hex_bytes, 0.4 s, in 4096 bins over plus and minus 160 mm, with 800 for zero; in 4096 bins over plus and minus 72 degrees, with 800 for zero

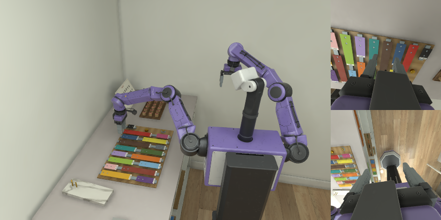R 386 729 1431, 0 100 0, 100 0 -9, 94. L -261 1026 1385, 0 100 -1, 23 1 97, 47. Base. Camera 1998, 1 54 84, 100 -1 0

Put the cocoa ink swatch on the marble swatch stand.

80080080080080080000084B8199A38018007F67EF800800800
